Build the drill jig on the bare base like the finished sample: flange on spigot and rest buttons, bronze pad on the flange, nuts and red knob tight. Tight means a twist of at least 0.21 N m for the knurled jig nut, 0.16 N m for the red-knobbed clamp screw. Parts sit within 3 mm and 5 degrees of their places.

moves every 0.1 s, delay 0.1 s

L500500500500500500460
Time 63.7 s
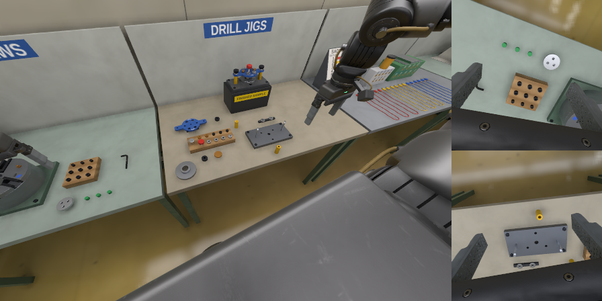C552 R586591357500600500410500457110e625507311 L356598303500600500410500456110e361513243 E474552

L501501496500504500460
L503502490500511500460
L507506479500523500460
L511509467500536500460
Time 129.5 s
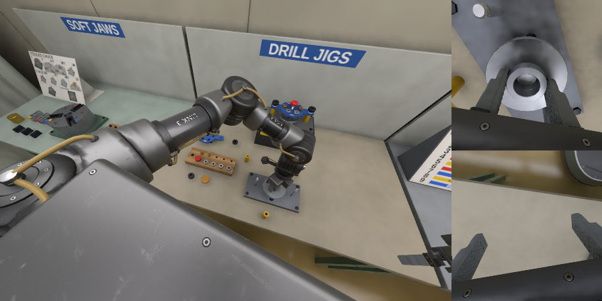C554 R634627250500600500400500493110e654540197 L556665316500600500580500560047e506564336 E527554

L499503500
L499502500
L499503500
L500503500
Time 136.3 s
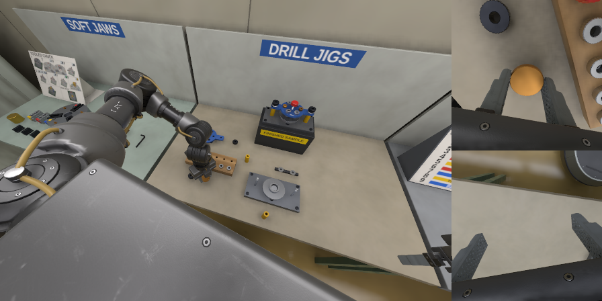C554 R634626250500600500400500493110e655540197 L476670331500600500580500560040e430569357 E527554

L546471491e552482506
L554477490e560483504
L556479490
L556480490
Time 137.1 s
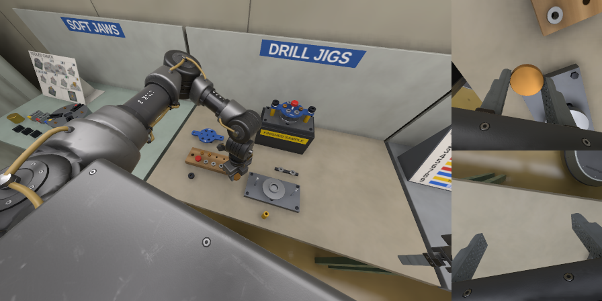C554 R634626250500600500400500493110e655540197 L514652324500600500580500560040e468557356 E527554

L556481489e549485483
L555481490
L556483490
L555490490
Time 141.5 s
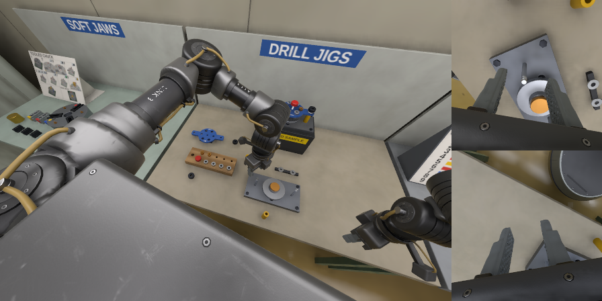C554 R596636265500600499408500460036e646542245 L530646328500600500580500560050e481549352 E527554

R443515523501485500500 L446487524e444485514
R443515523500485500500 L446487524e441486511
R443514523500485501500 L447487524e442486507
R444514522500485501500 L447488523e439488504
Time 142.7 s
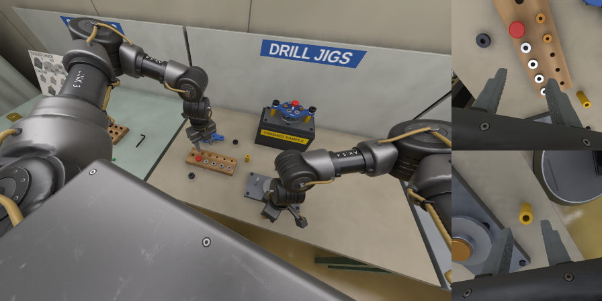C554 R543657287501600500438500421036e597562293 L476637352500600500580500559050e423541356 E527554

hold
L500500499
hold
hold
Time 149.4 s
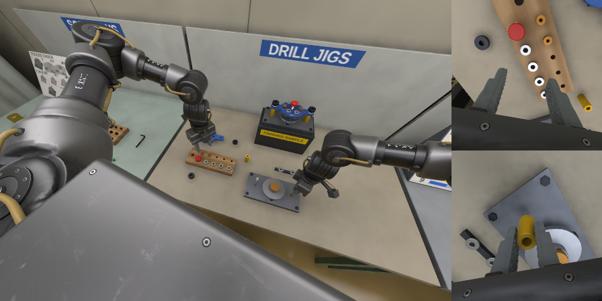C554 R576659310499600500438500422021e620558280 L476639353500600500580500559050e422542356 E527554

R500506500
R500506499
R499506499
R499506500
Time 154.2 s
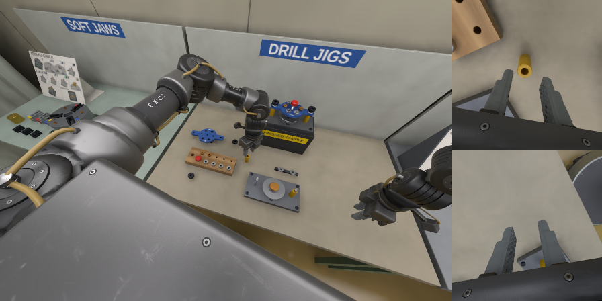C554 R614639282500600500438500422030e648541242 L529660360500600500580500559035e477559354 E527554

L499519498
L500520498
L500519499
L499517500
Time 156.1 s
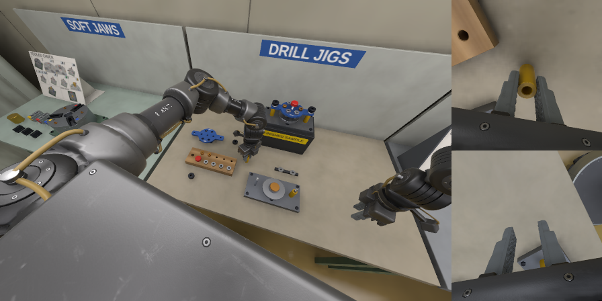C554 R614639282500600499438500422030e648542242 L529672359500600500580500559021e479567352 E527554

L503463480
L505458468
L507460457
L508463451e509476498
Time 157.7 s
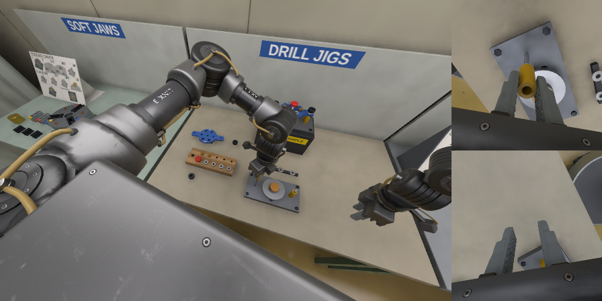C554 R614640282500600499438500422030e648542242 L536647322500600500580500559021e489550349 E527554

hold
L499502501
L499503500
L499505500
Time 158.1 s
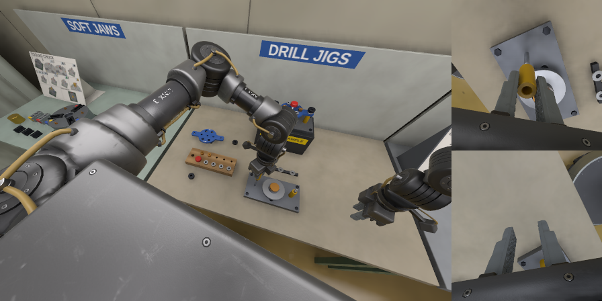C554 R614640282500600499438500422030e648542242 L536648322500600500580500559021e489550349 E527554

L500506500
L500506500
L500506500
L500506500
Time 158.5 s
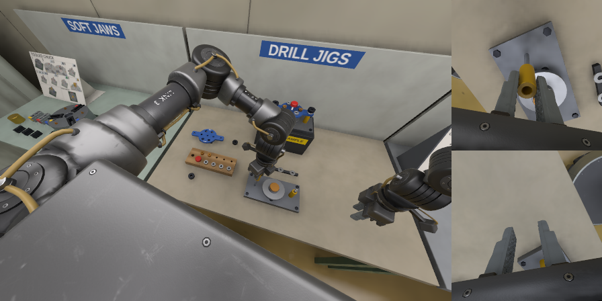C554 R614640282500600499438500422030e648542242 L536650323500600500580500559021e489552349 E527554

L500506500
L500506500
L500506500
L499506500
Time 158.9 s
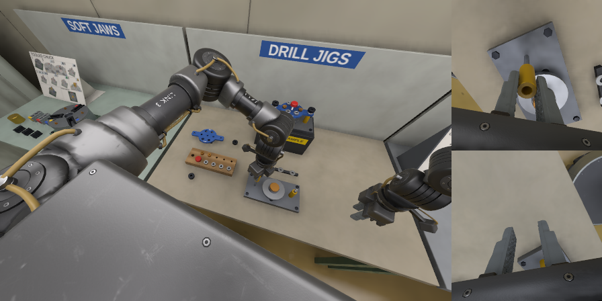C554 R614640282500600499438500422030e648542242 L536652323500600500580500559021e489554348 E527554

L499506500
L499506500
L500506500
L500506500
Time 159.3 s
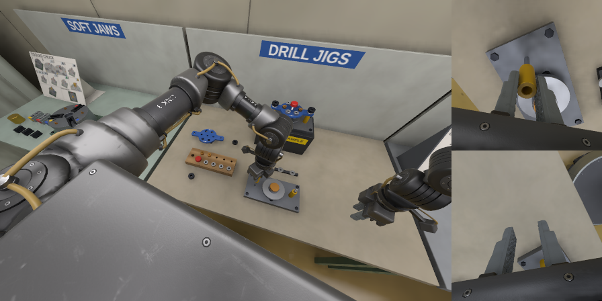C554 R614640282500600499438500422030e648542242 L536655322500600500581500559021e489556348 E527554

L500506500
L499506500
L499506500
L500506500
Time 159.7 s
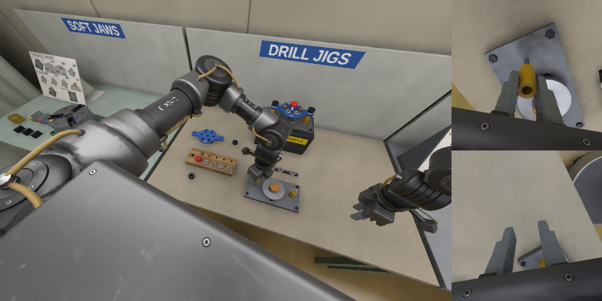C554 R614640282500600499438500422030e648542242 L536657323500600500580500559021e490558348 E527554

L500506500
L500506500
L500506500
L500506500
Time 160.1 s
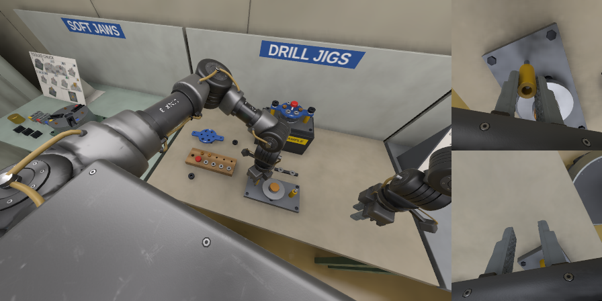C554 R614640282500600499438500422030e648542242 L536660323500600500581500559021e490560348 E527554

L499506500
L499506500
L499506500
L500506500
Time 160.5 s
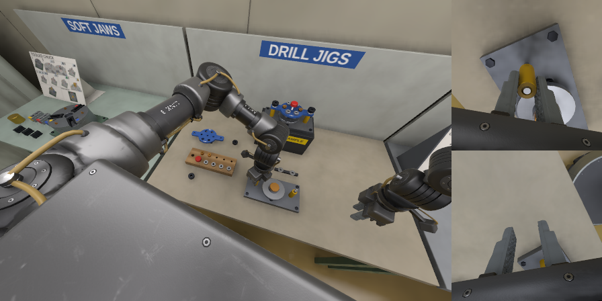C554 R614640282500600499438500422030e648542242 L536662322500600500580500559021e490561348 E527554

L500506500
L500506500
L499506500
L499506500
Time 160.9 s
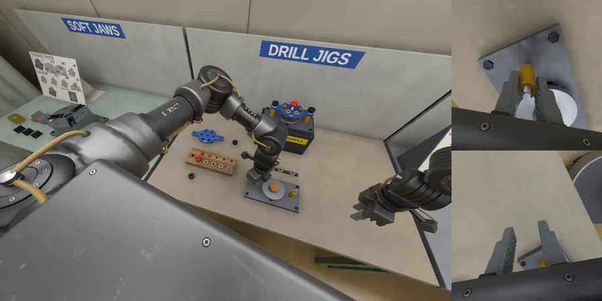C554 R614640282500600499438500422030e648542242 L536665323500600500580500559021e490563347 E527554

L500506500
L500506500
L500505500
hold
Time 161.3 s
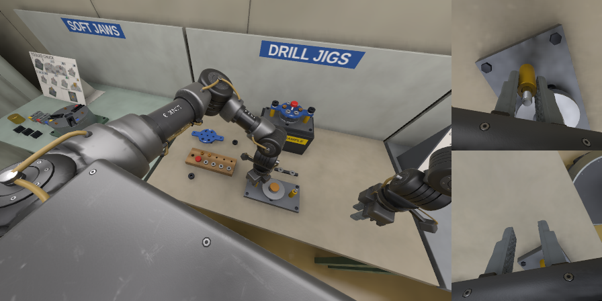C554 R614640282500600499438500422030e648542242 L536667323500600500580500559021e490565347 E527554

hold
L499501500500500500510
L499501500499500500509
hold
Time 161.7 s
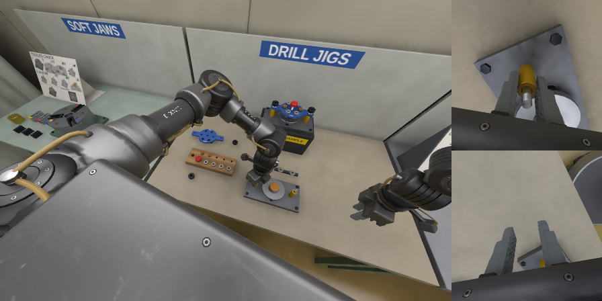C554 R614640282500600499438500422030e648542242 L536668323500600500580500559021e490566347 E527554

hold
R499500501500500500518 L500498500
R495501504 L500493499e502491501
R489502510 L500485500e501487502
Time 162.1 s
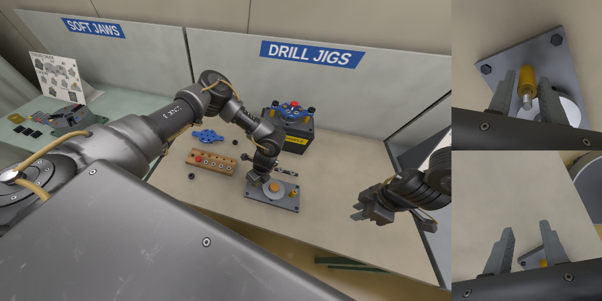C554 R613640283500600499438500422041e648542242 L536668323500600499580500559030e490566347 E527554

R479504521 L500475501e498479504
R469506531 L498466505500499500500
R461509538 L492464519500497500500
R457510541 L486468534500495500518
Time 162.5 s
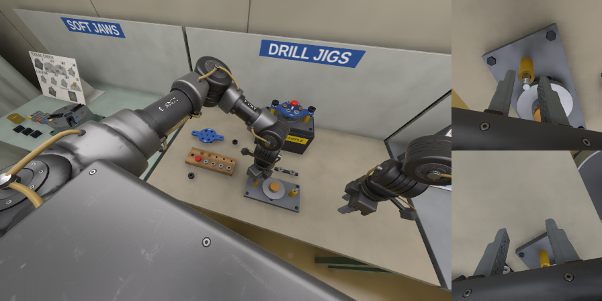C554 R605641291500600499438500422048e643543252 L535657324500600500580500560030e489558348 E527554

R456509543 L481480547500493500500
R455510543e461509547 L478491554500492500500
R456510543501500500500e458508544 L476498558500491500500
R456510543e457508541 L476499558500491500500
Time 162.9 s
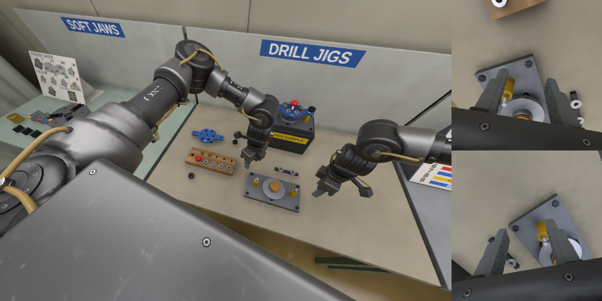C554 R589645307500600499438499422048e630546270 L528650341500600500574500567048e478550354 E527554

R457509543e456510538 L477499558500491500500
R456510543 L477500557500491500500
R456510542 L479505552500492500500
R456510543 L482511544500494500500
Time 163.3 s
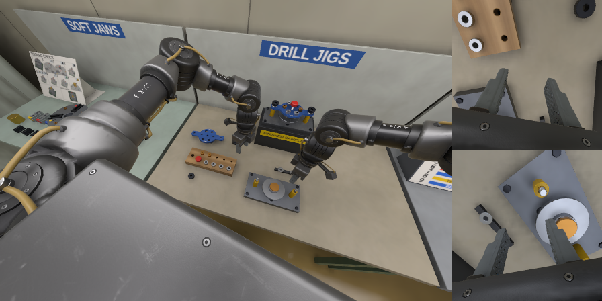C554 R572650323500600499438500422048e613551285 L519651363500600499566501575048e468550357 E527554

R456510543 L489516528501496500500
R458511542 L494516513
R462515537 L499511503
R470518530
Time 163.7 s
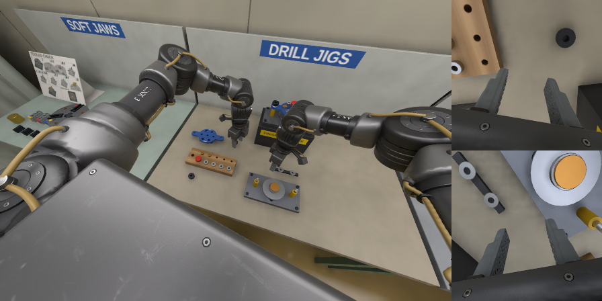C554 R556654339500600499438499422048e591557295 L515656372500600499562500578048e465554357 E527554

R481520518 L501500499500500500500
R492518509
R499512503
hold
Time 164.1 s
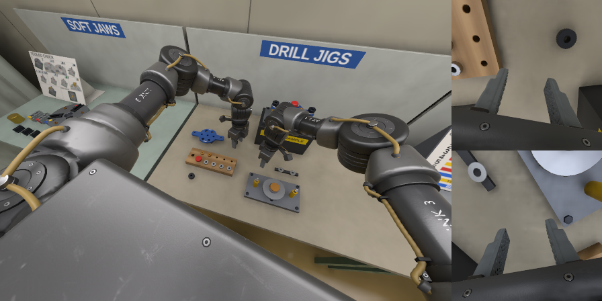C554 R549661346500600499438500422048e576563298 L516657373500600499562500578048e466555357 E527554

hold
hold
L499500500
hold
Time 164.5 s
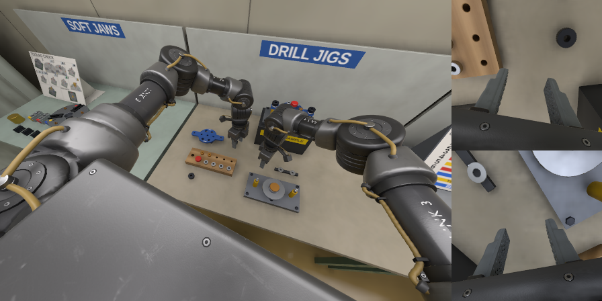C554 R549661346500600500438500422048e575564299 L516656373500600499562500578048e465555357 E527554

hold
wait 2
B500500504
B500500515
B500500532
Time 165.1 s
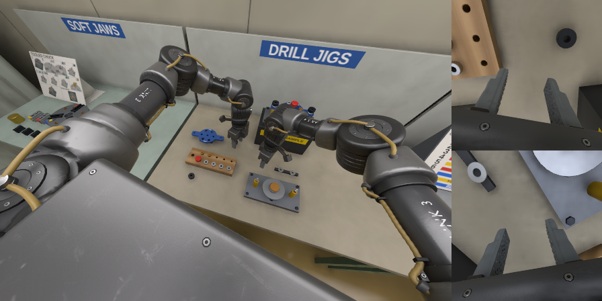C554 R549661346500600500438500422048e575564299 L515657373500600499562500578048e465555357 E527554

R498500500 L497500500 B500500548
B500500562
R496499500 L496500501 B500500569
R498499500 B500500573
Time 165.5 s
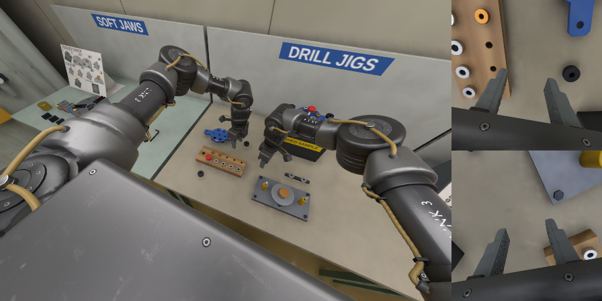C554 R549661346500600500438500422048e575564299 L515657372500600499562500578048e465555357 E527554

B500500570
B500500563
L501500499 B500500553
B500500539
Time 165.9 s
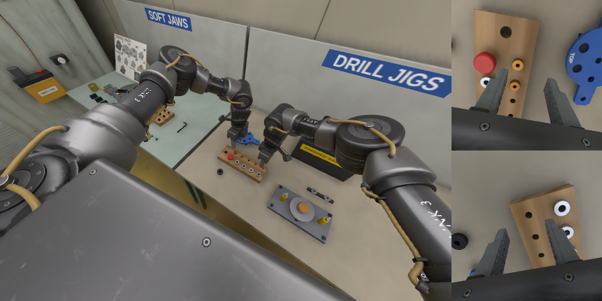C554 R549661346500600500438500422048e575564298 L515657373500600499562500578048e465555357 E527554

R502500499 L502500499 B500500522
B503500507
R503500499 L503499499 B514500501
Re501495500 L503500500 B529500502
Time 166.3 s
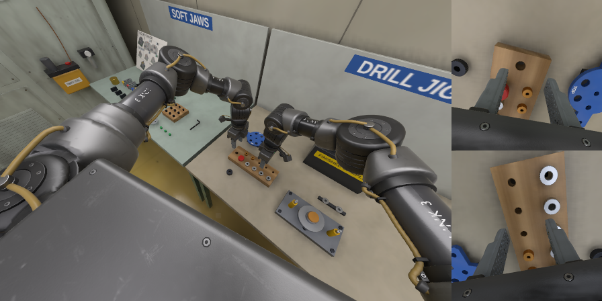C554 R549661346501600500438500422048e576564299 L516657373501600499562500578048e466555357 E527554

B543500504
B552500505
B557500506
B557500507
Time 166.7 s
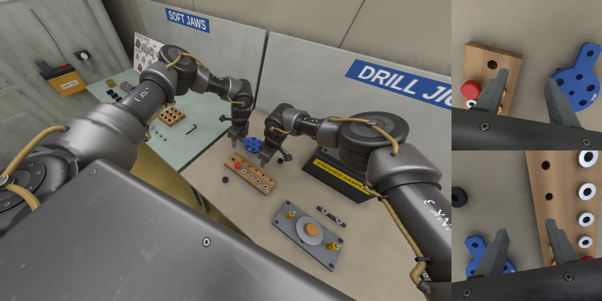C554 R549661346500600500438500422048e575562299 L516656373500600500562500578048e465555358 E527554

B552500506
B542500505
B529500504
B514500502
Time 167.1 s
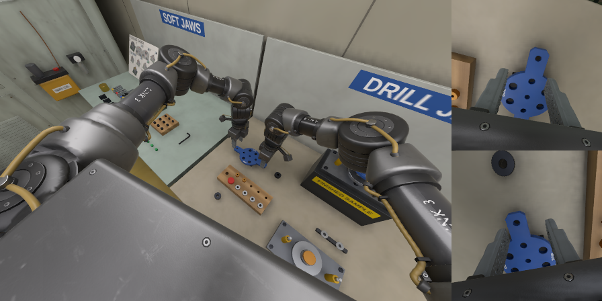C554 R549661346500600500438500422048e574562298 L515656372500600499562501578048e464555356 E527554

hold
R499497496501500500500
hold
hold
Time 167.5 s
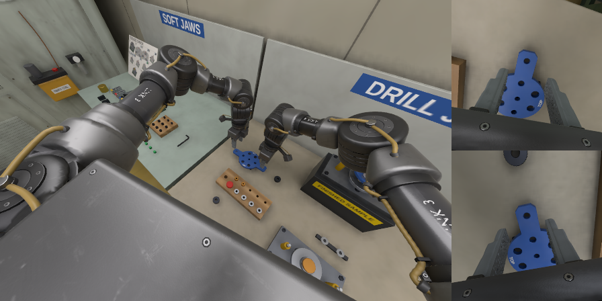C554 R549661346500600500438500422048e575563299 L516656373500600499562500578048e465555357 E527554

hold
hold
hold
hold
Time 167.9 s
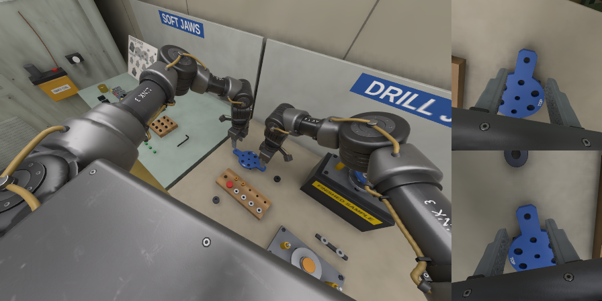C554 R549661346500600500438500422048e575562298 L515656372500600499562500578048e465555357 E527554

hold
hold
hold
E493500
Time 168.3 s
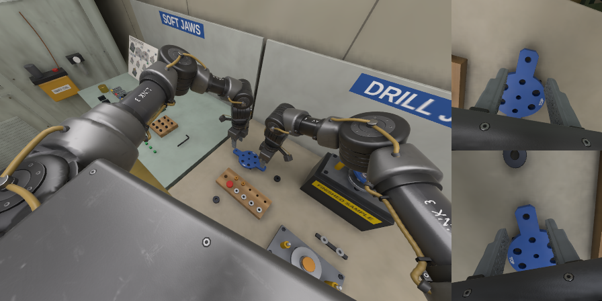C554 R549661346500600500438500422048e575563299 L515656373500600500562500578048e465555358 E527554

E471500
E439500
E408500
E390500
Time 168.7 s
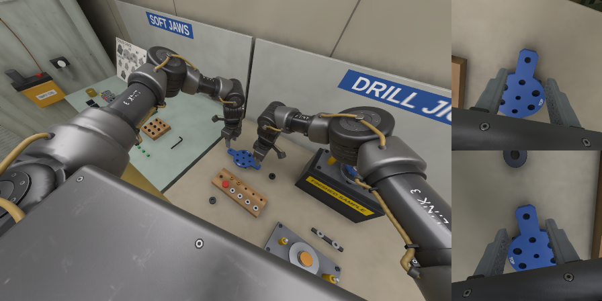C554 R538661350500600500445500416048e569562306 L502656373500600500554500584048e454555354 E522554

E392500
E415500
hold
hold
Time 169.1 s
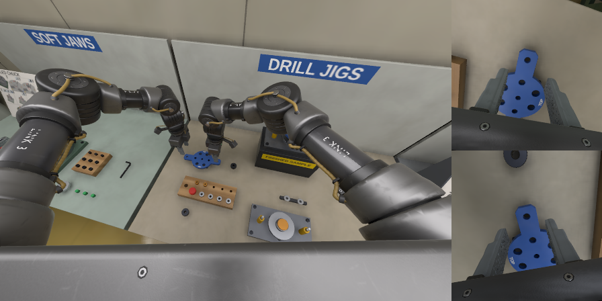C554 R484661355500600500486500401048e531562327 L442656361501600500514500599048e406555322 E497554

hold
hold
hold
hold
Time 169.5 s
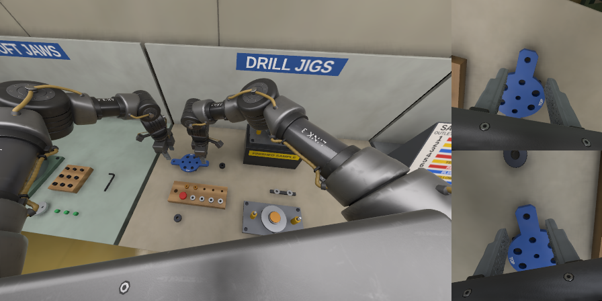C554 R474661353500600500494500400048e523562329 L431656356501600500506500600048e399555314 E492554

hold
R500505500 L500504500
R499512500 L500510500
R499522500 L499520500
R498529500 L499528501
R499530500 L499532500
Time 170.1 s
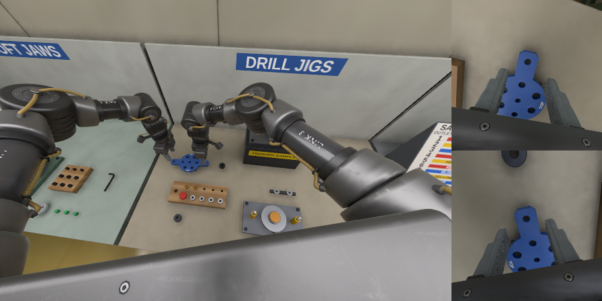C554 R474665353500600500494500400048e522566328 L431659356501600500506500600048e400557314 E492554

R499526500 L500532500
R500520500 L499528500
R500515499 L500523500
R500509500 L500517500
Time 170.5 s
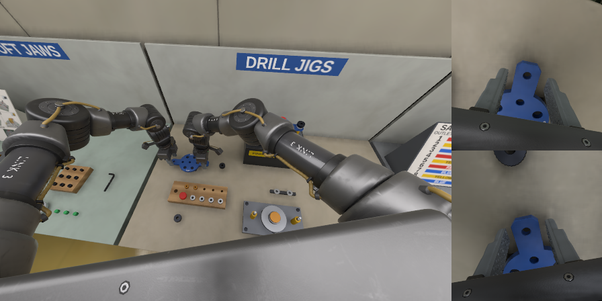C554 R473675353500600500494500400048e518574324 L431671356501600499506501600048e403566314 E492554

L500513500
L500508500
hold
hold
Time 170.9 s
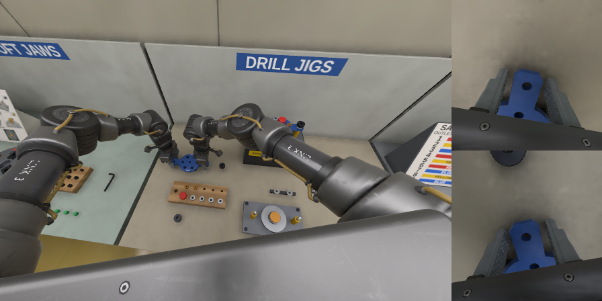C554 R473677353500600500494500400048e517576323 L431677356501600500506500600048e404570314 E492554

R500499500500500500460 L500499499500500501460
R500499500500500500460 L500499500500500501460
R500500500500500500460 L501500500500500500460
R501500500500500500460
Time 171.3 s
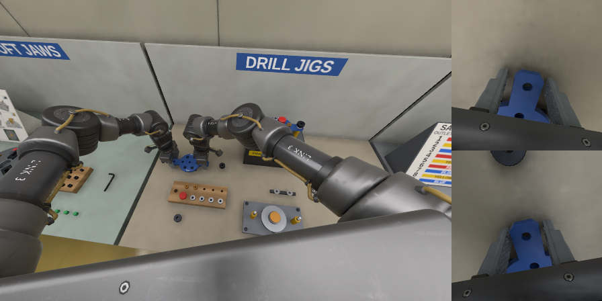C554 R473677353500600500494500400035e517576323 L431677356500600500506500600048e405570314 E492554

hold
hold
L500499500500500500460
L500499499500500500466
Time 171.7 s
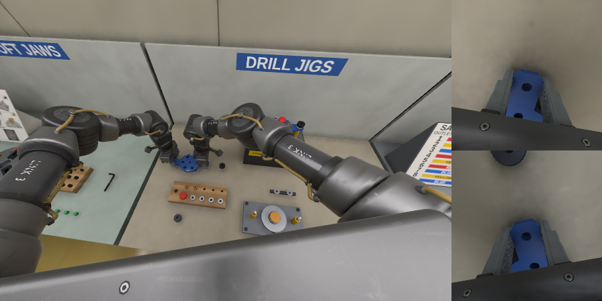C554 R474677353500600500494500400034e518576324 L431677356500600500506500600034e405570314 E492554

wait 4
R500496500 L500495500
R501491499 L500490500
R503480499500499500500 L502479498501500501500
R507472497500498499500 L506471494501498501500e492476501
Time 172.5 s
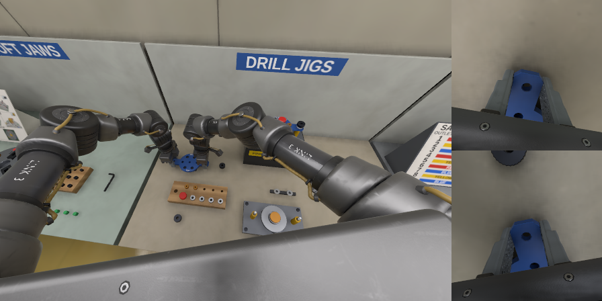C554 R474676353500600500494500400034e518575324 L431676355500600500506500600034e404570314 E492554

R514467494500495499500e525476518 L514466486501495500500
R522468491499492499500 L522466479500493500500
R528471489499490500500 L528469474500490500500
R531474488499489500500 L532472472500489499500
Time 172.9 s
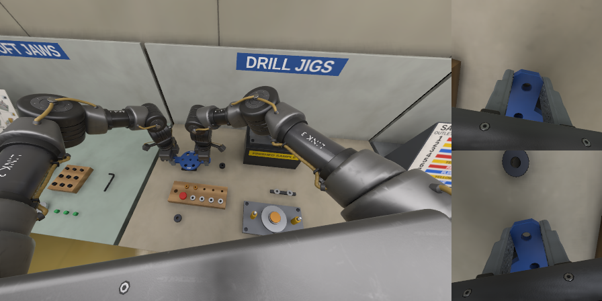C554 R478665352500600501500501400034e527566331 L435665351499600500499500600034e401561314 E492554

R531476487499489500500 L533475470500489499500
R530476487499488499500 L533476470500489499500
R530476487499488499500 L533476470500489499500
R530477487499488499500 L534476469500489499500
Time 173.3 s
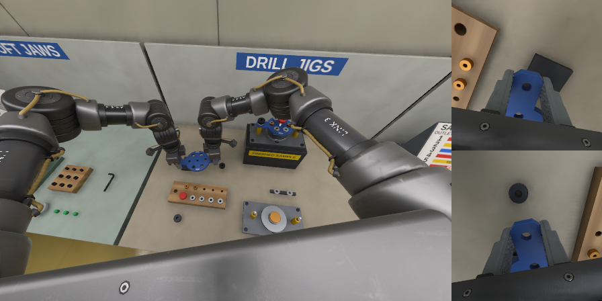C554 R489656347500600500515501401034e542558336 L447656341499600500484500599034e401557314 E492554

R530477487499489500500 L534476470500489500500
R529479487499489500500 L535478471500489500500e522484508
R526487488500490499500 L532487473500491500500e525483509
R521498489499492499500 L526497477500492500500
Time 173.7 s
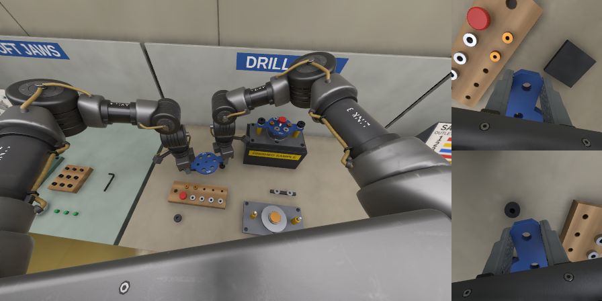C554 R500648343500600500531500405034e554551339 L460648330499600500469500595034e407554317 E492554

R513506493499495499500e508499501 L516506485
R506508497 L507508493500498499500
R500506500 L501506498
R499503500500500500500
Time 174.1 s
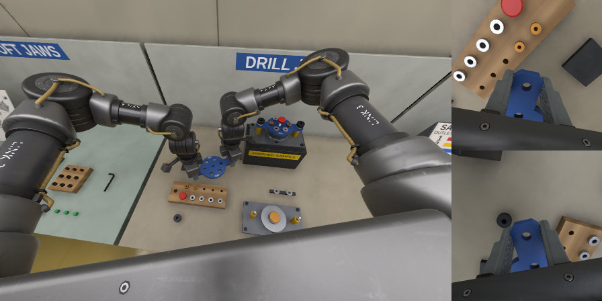C554 R506649340500600500538500408034e559550339 L467649324499600500461500592034e413553319 E492554

hold
hold
B499500500
L500498500500501500500 B492500500
